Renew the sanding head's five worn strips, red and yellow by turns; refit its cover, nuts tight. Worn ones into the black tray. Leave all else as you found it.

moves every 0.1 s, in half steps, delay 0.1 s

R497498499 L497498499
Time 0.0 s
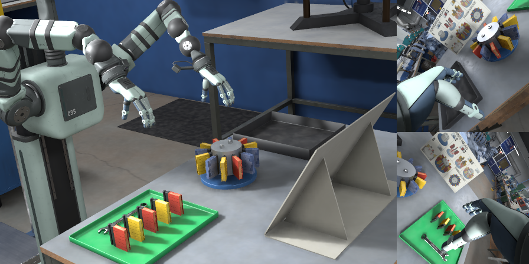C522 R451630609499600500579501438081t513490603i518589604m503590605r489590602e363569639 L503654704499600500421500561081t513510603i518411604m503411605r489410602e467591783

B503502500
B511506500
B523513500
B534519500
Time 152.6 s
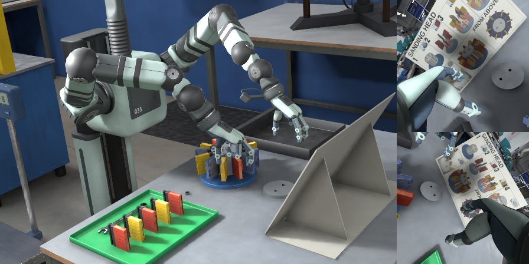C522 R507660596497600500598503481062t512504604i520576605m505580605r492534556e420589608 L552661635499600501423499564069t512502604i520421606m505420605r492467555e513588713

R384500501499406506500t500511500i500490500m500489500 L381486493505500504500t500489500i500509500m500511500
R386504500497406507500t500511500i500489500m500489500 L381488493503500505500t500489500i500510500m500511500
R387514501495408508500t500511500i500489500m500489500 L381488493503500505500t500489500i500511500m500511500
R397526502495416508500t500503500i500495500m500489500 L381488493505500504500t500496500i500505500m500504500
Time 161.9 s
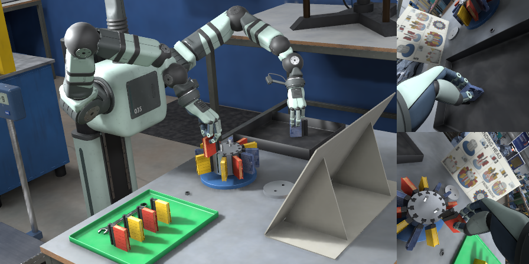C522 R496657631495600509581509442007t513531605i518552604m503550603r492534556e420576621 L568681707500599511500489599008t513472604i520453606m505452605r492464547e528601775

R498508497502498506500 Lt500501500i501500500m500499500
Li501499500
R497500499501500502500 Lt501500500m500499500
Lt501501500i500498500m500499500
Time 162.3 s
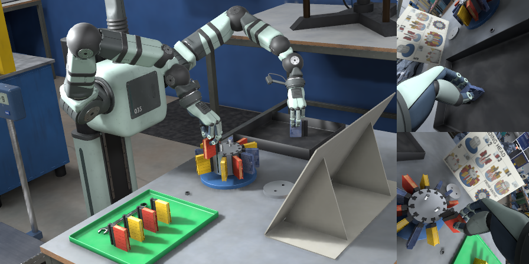C522 R496658631492599510581512443007t513531605i518552604m503550603r492534556e421576621 L568681707500599511500489599011t513475605i521452606m505450606r492464547e528601775

L497492499t501504500i500496500m500496500
L497480499t500507500i499490500m500492500r500501504
L497460499r500503505e494492506
L497436502t499502500m500495500r500502506e489482505
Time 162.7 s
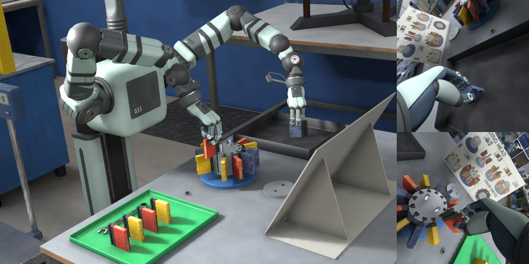C522 R496658631491599510581513443007t513531605i518552604m503550603r492534556e421576621 L568679707500599511500489599019t514478605i521447606m505446606r492464548e528600775

L497416502r500501504
L497404499r500500503
L496410498500500500500r500500502
L497434499
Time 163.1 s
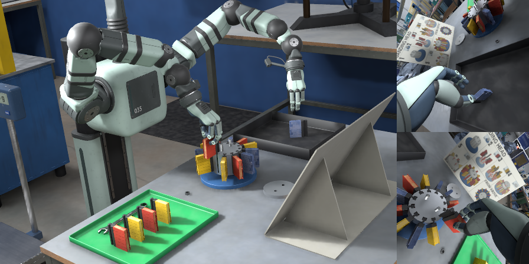C522 R496658631491599510581513443007t513531605i518552604m503550603r492534556e421576621 L568663708500599511500489599027t513480605i520441606m505441606r492466554e524594776

L497460499r500500501
L498482501
hold
hold
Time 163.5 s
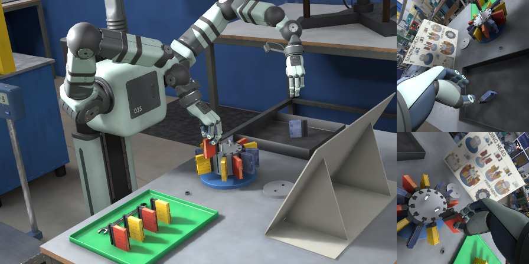C522 R496658631491599510581513443007t513531605i518552604m503550603r492534556e421576621 L568653707500599510500490599027t513480605i520441606m505441606r492466555e522590776

hold
R497502499
R497504499
R498504501497500499500
R498502501
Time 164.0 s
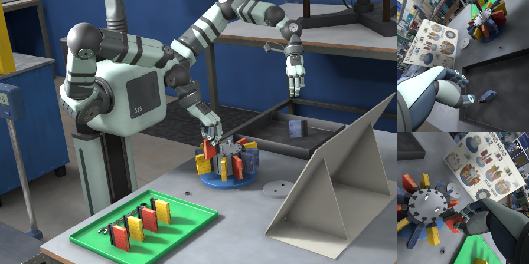C522 R496659631491599510581513443007t513531605i518552604m503550603r492534556e421576621 L568653707500599511500489599027t513480605i520441606m505441606r492466555e522590776

R497502499
hold
hold
R499500498
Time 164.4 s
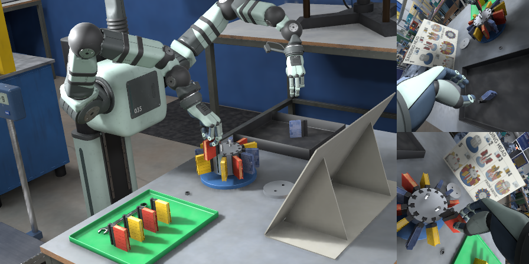C522 R496659631491599509581512443007t513531605i518552604m503550603r492534556e422576622 L568653707500599511500489599027t513480605i520441606m505441606r492466555e522590776

R498500501
R497500502
R496500500
R497502499
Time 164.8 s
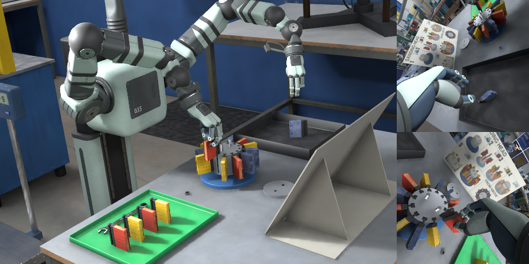C522 R496660631491599509581512443007t513531605i518552604m503550603r492534556e422576622 L568653707500599511500489599027t513480605i520441606m505441606r492466555e522590776

hold
R497502499
hold
hold
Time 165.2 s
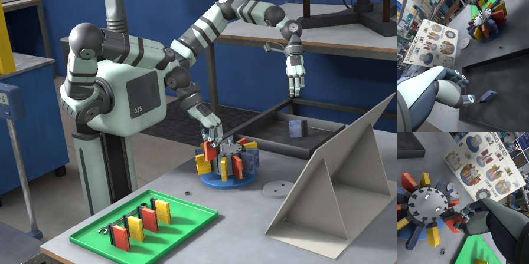C522 R496660631491599509581512443007t513531605i518552604m503550603r492534556e422576621 L568653707500599511500489599027t513480605i520441606m505441606r492466555e522590776

hold
R497502499
R497506499503502501500
R497514499
R497520499
R498528501
